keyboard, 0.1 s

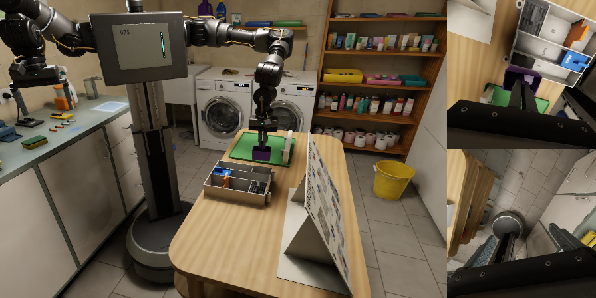R -534 262 747, 0 100 0, -92 0 -40, 110. L 148 497 931, 0 100 0, -98 0 22, 5. Base. Camera 1488, -1 48 88, 100 2 0

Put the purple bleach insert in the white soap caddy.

L> d1 f8 s4 e1 x5
